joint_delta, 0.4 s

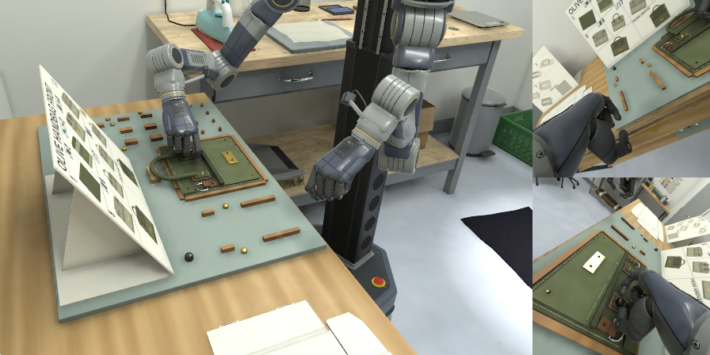R joints 43 38 -57 91 61 -85 -45, 479 -123 23, 0 -1 -100, 35 94 -1, 8, tips 12 33 106, 23 67 108, 6 45 70, -10 41 62, -22 41 56. L joints 40 15 -17 121 27 -102 -24, 418 272 75, 0 0 -100, -97 26 0, 10, tips 18 -29 107, 17 -65 108, 7 -43 74, -10 -40 66, -21 -39 60. Torso joints 553. Base. Camera 1077 736 640, -60 -58 -55, -72 70 4

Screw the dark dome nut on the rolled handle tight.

R500500500500500500500492t499513497i501486497m500500500r500500500l500500500 L500500500500500500500501t500500500i500500500m500500500r500500500l500500500 B500500500
